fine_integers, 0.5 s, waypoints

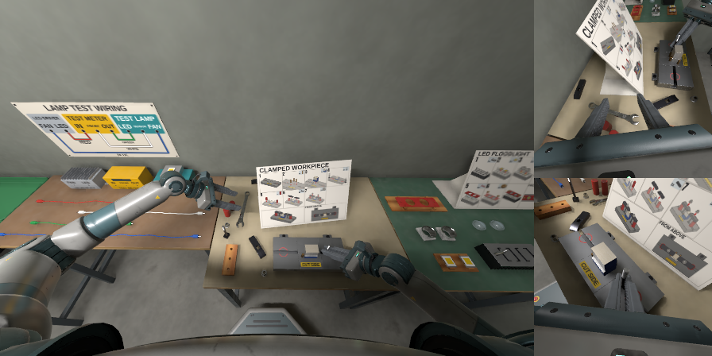R 397 -245 53, 48 46 -75, 70 -72 0, 9. L 566 131 166, 22 -67 -71, -95 -31 0, 65. Base. Head 0 48. Camera 133 -1 793, 67 0 -75, 0 -100 0
39660,-24477,5324,-25094,-10188,-9591,870,56615,13080,16590,20598,-14993,8521,6540,0,0,0,-26,8381

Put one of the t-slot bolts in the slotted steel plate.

39589,-23823,5671,-25022,-10167,-9651,50,56576,13098,16600,20584,-14981,8537,6540,4,-2,2,-28,8381
